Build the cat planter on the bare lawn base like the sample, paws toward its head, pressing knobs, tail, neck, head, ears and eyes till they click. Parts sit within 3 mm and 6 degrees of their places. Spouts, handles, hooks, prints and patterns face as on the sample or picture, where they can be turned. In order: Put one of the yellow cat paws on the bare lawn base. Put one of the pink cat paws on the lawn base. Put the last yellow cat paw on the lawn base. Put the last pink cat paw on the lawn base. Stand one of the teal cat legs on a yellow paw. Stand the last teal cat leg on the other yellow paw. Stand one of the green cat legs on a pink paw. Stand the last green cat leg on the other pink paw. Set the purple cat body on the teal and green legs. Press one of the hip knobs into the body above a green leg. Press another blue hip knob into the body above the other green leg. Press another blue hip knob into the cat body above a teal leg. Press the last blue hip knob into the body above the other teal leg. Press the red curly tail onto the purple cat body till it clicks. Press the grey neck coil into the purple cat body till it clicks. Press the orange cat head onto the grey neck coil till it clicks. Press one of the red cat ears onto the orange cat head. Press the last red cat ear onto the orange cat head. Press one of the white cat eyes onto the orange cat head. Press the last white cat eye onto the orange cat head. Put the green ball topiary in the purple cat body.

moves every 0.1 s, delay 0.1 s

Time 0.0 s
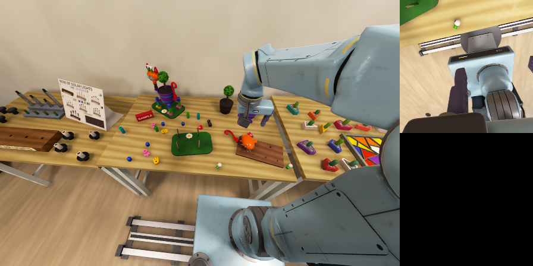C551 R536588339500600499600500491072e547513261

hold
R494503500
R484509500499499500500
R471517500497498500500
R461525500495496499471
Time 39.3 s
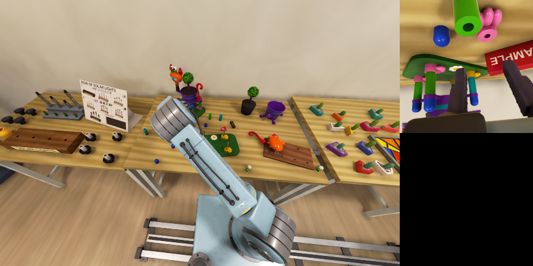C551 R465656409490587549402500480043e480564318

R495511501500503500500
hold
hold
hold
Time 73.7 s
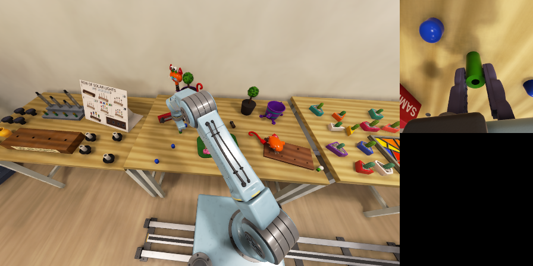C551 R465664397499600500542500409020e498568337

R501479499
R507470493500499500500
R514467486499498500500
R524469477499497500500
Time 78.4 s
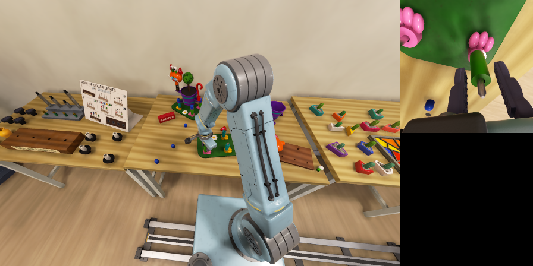C551 R504656359500600499557499418033e520535319

R501467504501499499500
R501461512501498499504
R502468528503496498500
R503481543504494496500
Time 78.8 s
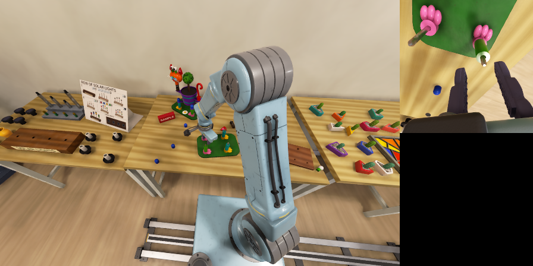C551 R504641363501600501559500419036e523530312

R503490551505493495500e497513520
R504494552505493495500e497516523
R504498552505493495500e495520525
R503501553505492494500
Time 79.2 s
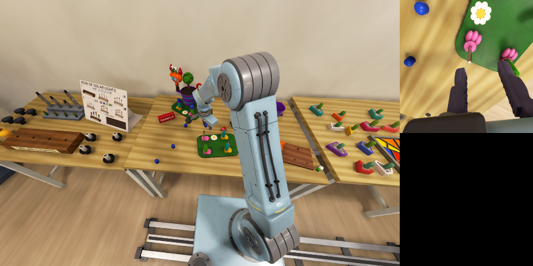C551 R505637385508599508567501426037e522534318

R503504551505492495500
R504506552506492495500
R504510552506493495500
R503513551506493495500
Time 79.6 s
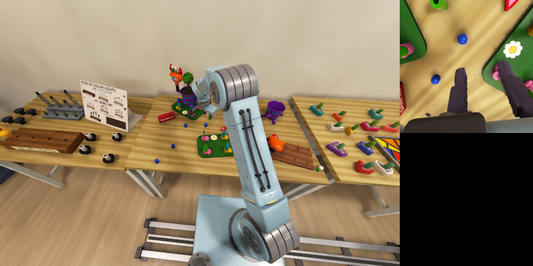C551 R507639407514598517575500434037e520545330

R504518546505493496500
R505521539504494496500
R506521526503496498500
R505518513
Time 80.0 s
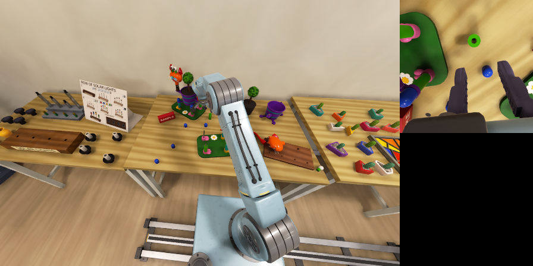C551 R509647426518595524581499441037e518560341

R503511505
hold
hold
hold
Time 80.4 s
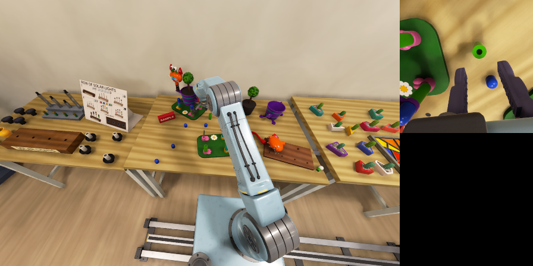C551 R510651428517595525582500442037e518564345

R504510502500500499500
R508520503
R509526504
R508524504
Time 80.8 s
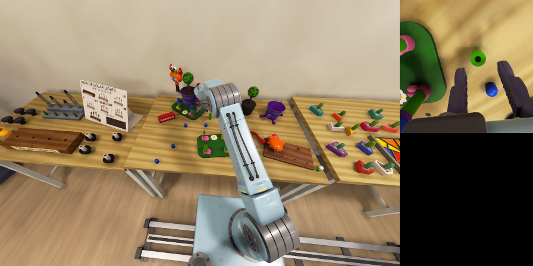C551 R512656429518595525582499442037e518567346

R506519503
R504513502
R502506500
R501502500
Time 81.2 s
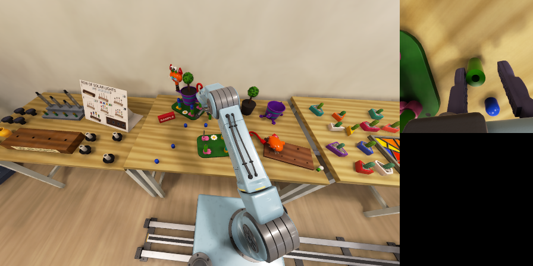C551 R514664430518595525581500442037e519572349

hold
R500500500500500500477
R500500500
hold
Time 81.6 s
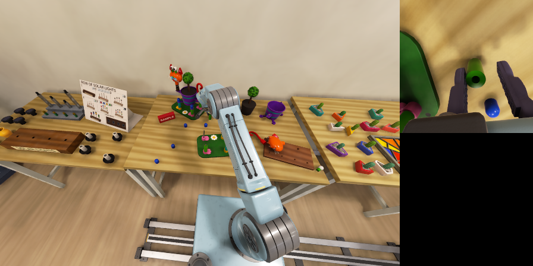C551 R514664430518595525581500442032e519572349

hold
hold
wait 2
R500500500500500500490
hold
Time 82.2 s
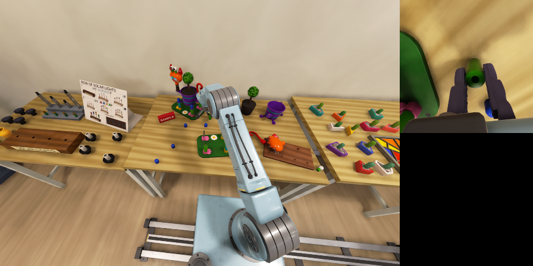C551 R514664430518595525581500442020e519572349

hold
hold
hold
R500489500
R500477497
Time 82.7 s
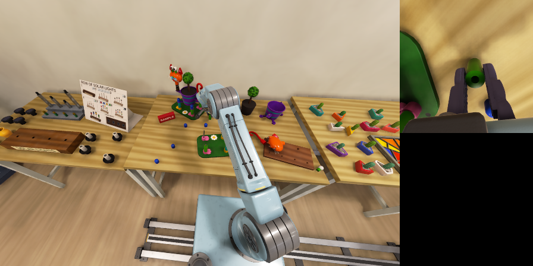C551 R514663430518595525581499442020e519572349

R497469485500499500500
R494468472500497500500
R491469462499496500500
R489472456499495500500
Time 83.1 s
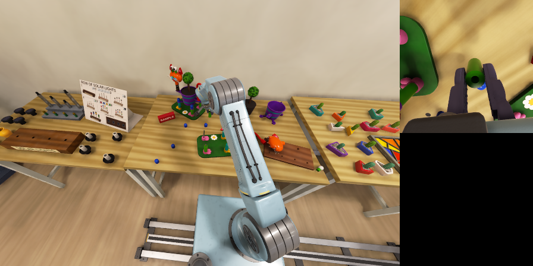C551 R513650422517595526583500445020e519560342

R488476454499495500500
R488477454499495500500
R487476454499495500500
R487477455499495501500
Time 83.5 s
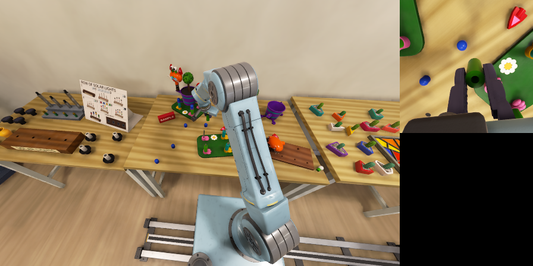C551 R508639402515595526587499451020e518543327

R488480456499496501500
R490485460500496500500
R492497471e502488482
R495509485499499500500e500498497
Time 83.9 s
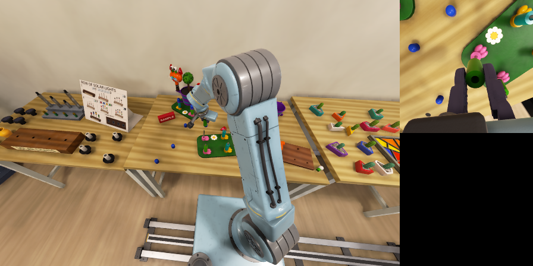C551 R503631384513595527590500457020e519531312

R498510495
hold
hold
hold
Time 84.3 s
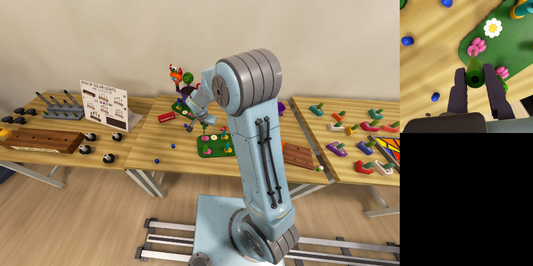C551 R502634381513596526590500457020e519531311

R500507501501500500500
R499514501502500500500
R499515501
R499511500
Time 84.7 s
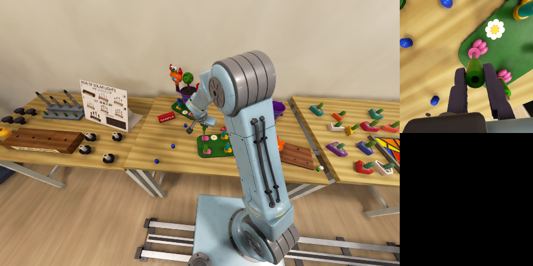C551 R502638381513595528590500457020e517532312

R500511500
R500515500
R499522500
R499527500
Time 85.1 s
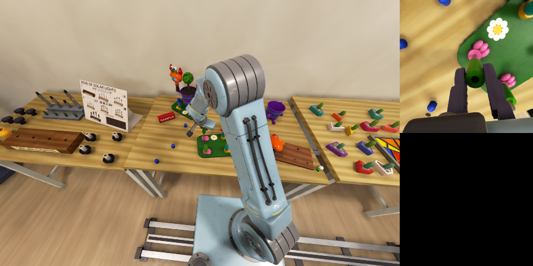C551 R502644381513595528590500457020e515534315

R500525499500500500500
R499520499
R499513499
R499510500
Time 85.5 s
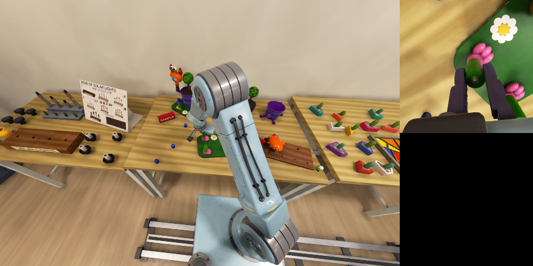C551 R502654381513595528590500457020e510540319

hold
R499501499
hold
hold
R500500500
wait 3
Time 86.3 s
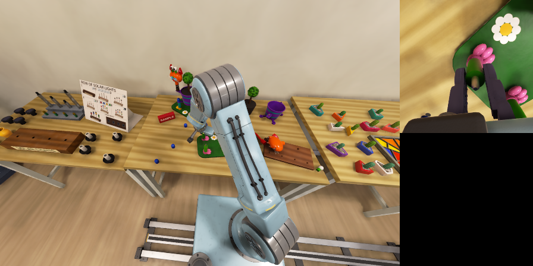C551 R502656381513595528590500457020e509541320

R500500500500500500513
hold
hold
hold
hold
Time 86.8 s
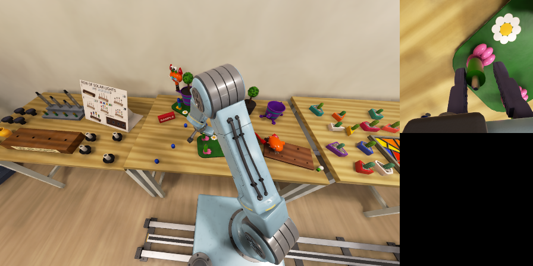C551 R502656381513595528590500457033e509541320

hold
R497500501
R494500502
R495500501
hold
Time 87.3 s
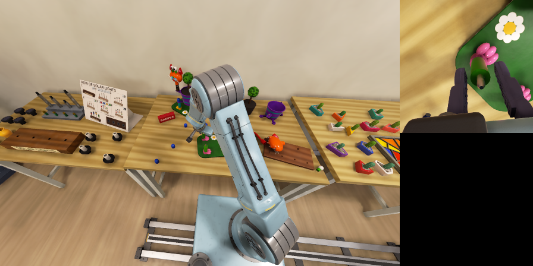C551 R500656382513595528590500457033e508542320

hold
R500488500
R501476501
R509467502500499500500
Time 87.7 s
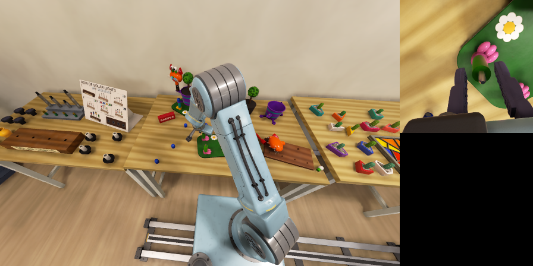C551 R500653382513595528590500457033e509541319

R519467506499497499491
R533476510498492498500
R544489514497486498500
R550496516497483497500
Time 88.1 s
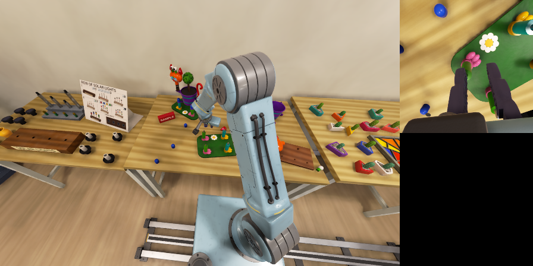C551 R511641385512595528594498466024e520534316

R551498515497483497500
R549499514496483497500
R550499515496482497500
R550498515496482496500
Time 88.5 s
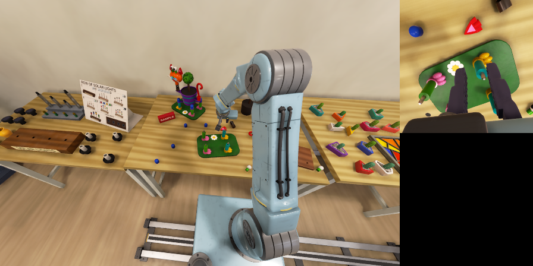C551 R533640392509596525599493492024e538533321

R550498515497482496500
R551499515497482497500
R551499515496482497500
R550498515496482497500
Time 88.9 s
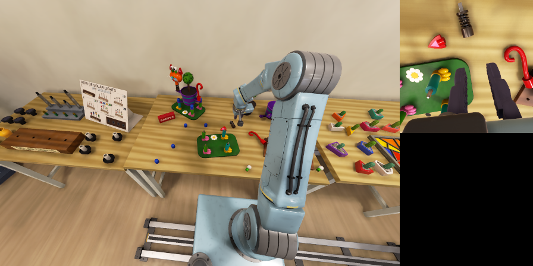C551 R555639399507597523597488519024e555536325

R550498515497482497500
R550498514497482496500
R549499515496482496500
R550499515496482497500
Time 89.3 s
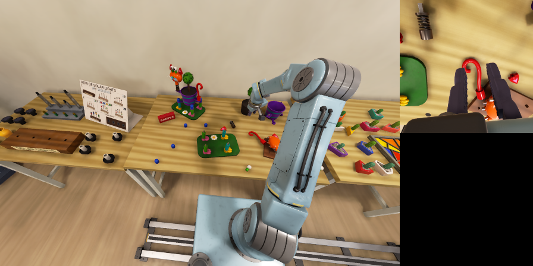C551 R576638406506598519588485545024e571541328

R550499515496482497500
R550498515497482497500
R549498515497482497500
R551499515496482496500
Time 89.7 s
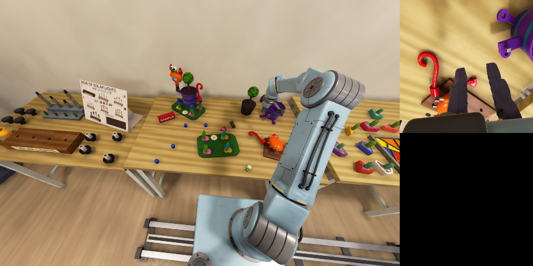C551 R598637412506599516572485568024e585550331

R550500516496483496500
R547503516497485497500
R544507515498487498500
R530511512499492499500
